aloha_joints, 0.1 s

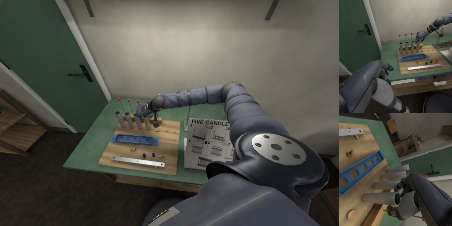R joints 71 52 -91 104 45 -41 6, 587 -190 150, 35 -23 -91, 56 83 1, 25, tips 15 19 125, 15 75 126, 7 44 74, -10 41 66, -22 40 59. L joints 2 66 21 111 107 -86 1, 401 341 332, -25 -43 -87, -87 50 0, 72, tips 15 12 123, 16 -105 124, 6 -43 74, -10 -40 66, -22 -39 60. Torso joints 759. Base. Head -35 47. Camera 115 -45 690, 56 -39 -73, -57 -82 0
[0.031, 1.144, 0.371, 1.940, 1.866, -1.507, 0.012, 0.75, 0.015, 0.012, 0.123, 0.016, -0.105, 0.124, 0.006, -0.043, 0.074, -0.010, -0.040, 0.066, -0.022, -0.039, 0.060, 1.232, 0.901, -1.587, 1.810, 0.786, -0.707, 0.098, 0.26, 0.015, 0.019, 0.125, 0.015, 0.075, 0.126, 0.007, 0.044, 0.074, -0.010, 0.041, 0.066, -0.022, 0.040, 0.059, 0.759, 0.000, 0.000, 0.000, -0.609, 0.820]

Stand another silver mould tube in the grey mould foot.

[0.030, 1.144, 0.371, 1.940, 1.866, -1.507, 0.012, 0.75, 0.015, 0.012, 0.123, 0.016, -0.106, 0.124, 0.006, -0.043, 0.074, -0.010, -0.040, 0.066, -0.022, -0.039, 0.060, 1.232, 0.901, -1.587, 1.810, 0.786, -0.708, 0.098, 0.18, 0.015, 0.024, 0.125, 0.015, 0.068, 0.126, 0.007, 0.044, 0.074, -0.010, 0.041, 0.066, -0.022, 0.040, 0.059, 0.759, 0.000, 0.000, 0.000, -0.608, 0.820]
